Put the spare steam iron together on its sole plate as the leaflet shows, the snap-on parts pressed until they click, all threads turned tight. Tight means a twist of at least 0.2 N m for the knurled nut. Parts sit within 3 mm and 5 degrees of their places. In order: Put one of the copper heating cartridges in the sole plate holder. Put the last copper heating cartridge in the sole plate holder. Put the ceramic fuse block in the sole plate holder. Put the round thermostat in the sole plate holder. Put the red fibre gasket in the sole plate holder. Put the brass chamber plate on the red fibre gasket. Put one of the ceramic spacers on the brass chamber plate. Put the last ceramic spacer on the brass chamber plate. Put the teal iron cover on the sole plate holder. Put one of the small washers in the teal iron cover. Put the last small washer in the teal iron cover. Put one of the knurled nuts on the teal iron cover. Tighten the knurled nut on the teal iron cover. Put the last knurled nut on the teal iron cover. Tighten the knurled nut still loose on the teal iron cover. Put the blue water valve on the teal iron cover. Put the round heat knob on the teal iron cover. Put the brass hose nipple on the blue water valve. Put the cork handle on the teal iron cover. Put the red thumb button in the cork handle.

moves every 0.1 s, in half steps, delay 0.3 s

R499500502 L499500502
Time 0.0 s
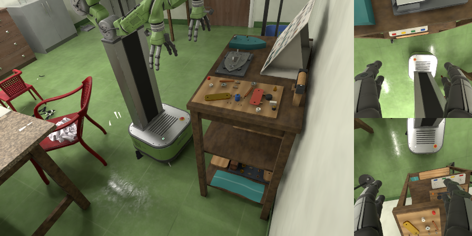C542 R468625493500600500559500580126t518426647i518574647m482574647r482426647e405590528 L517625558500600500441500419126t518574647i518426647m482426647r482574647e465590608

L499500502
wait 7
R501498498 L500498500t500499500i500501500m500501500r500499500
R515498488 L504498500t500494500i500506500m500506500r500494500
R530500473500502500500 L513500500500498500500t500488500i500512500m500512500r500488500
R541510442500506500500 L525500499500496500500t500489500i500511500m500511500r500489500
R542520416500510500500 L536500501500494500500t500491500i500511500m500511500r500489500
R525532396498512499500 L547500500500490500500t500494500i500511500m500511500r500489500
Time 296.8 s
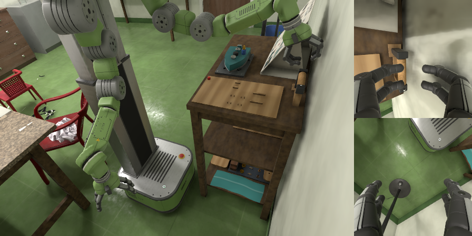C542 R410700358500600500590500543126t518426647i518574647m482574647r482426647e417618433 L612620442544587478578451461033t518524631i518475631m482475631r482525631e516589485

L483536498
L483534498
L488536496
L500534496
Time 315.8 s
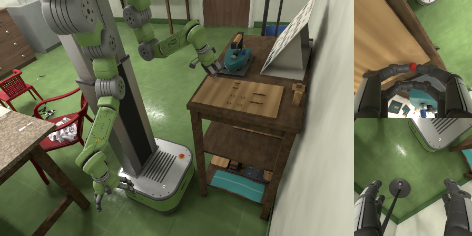C542 R410700358500600500590500543126t518426647i518574647m482574647r482426647e417618432 L529646484534593515459500591009t519512630i518487630m482494629r482506629e449620517

L560422522500494500500
L557424534500494500500
L553426546501492498500
L549430557501492498500
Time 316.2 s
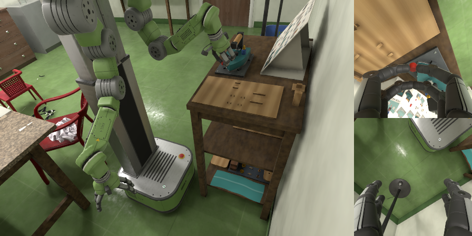C542 R410700358500600500590500543126t518426647i518574647m482574647r482426647e417618432 L543631485533593517455500589009t519512630i518487630m482494629r482506629e464616506

L544440568501492498500
L533466576501492498500
L521492576501490498500
L510512559500492500500
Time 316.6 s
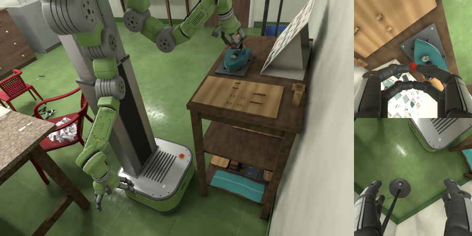C542 R410700358500600500590500543126t518426647i518574647m482574647r482426647e417618432 L555616495532593519450500587009t519512630i518487630m482494629r482506629e475605503

L499520536
L496514516501498498500
hold
L497500501
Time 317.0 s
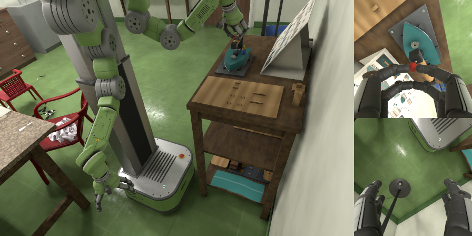C542 R410700358500600500590500543126t518426647i518574647m482574647r482426647e417618432 L559615509531593520445500584009t519512630i518487630m482494629r482506629e480604505

hold
hold
L499500502
L499502502
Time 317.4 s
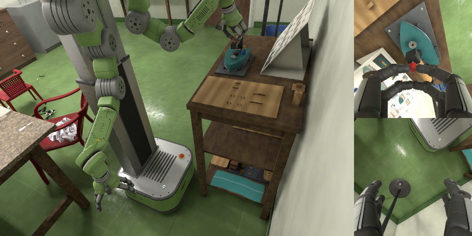C542 R410700358500600500590500543126t518426647i518574647m482574647r482426647e417618432 L559617510531593521445500583009t519512630i518487630m482494629r482506629e479606506

L499506502
L497510501e495502502
L497510501e492502503
L498510499e494502503
Le496504503
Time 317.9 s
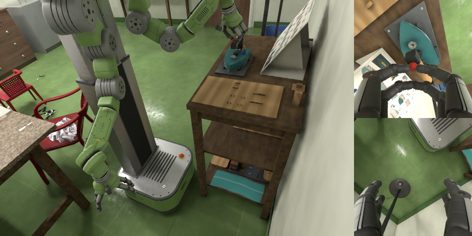C542 R410700358500600500590500543126t518426647i518574647m482574647r482426647e417618432 L559618510531593521445500583009t519512630i518487630m482494629r482506629e479606506

hold
L499500502
hold
Lt500490494i500515491m500514491r500486491
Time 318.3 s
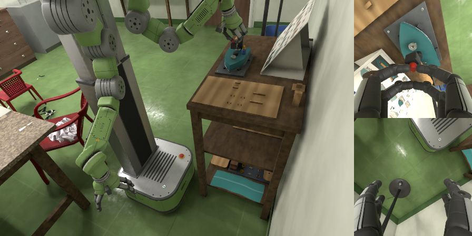C542 R410700358500600500590500543126t518426647i518574647m482574647r482426647e417618432 L559619510531593521445500583009t519512630i518487630m482494629r482506629e478607506

Lt500485490i500523484m500521484r500479484
Lt500483488i500526481m500524481r500476481e492496503
Lt499482488i500527481r500475481
Re500502500 L499502502e493492501
L499504502m500524481
L499508502i500527480
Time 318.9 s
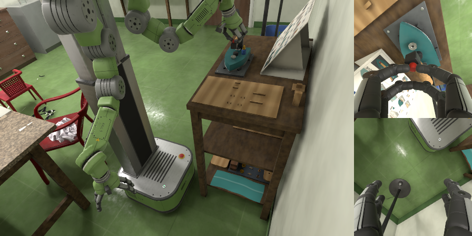C542 R410700358500600500590500543126t518426647i518574647m482574647r482426647e417618432 L559619510531593521445500583009t519512630i518487630m482495629r482505629e478607506

L499510502
L499512502
hold
hold
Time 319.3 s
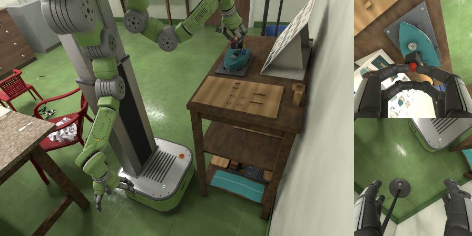C542 R410700358500600500590500543126t518426647i518574647m482574647r482426647e417618432 L559619510531593521445500583009t517511630i518486630m482495629r482505629e477606506

L499506502
L499500502
L499496502500500500500
L499492502
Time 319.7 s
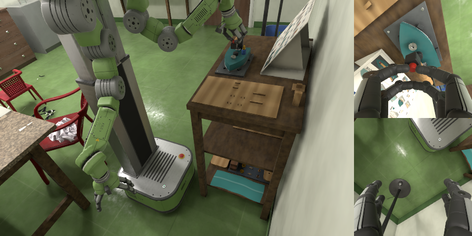C542 R410700358500600500590500543126t518426647i518574647m482574647r482426647e417618432 L559620510532593520445501583009t517511630i518486630m482495629r482505629e477606506

hold
L499492502
hold
hold
L499496502t501490494i500516491m500514492r500487492
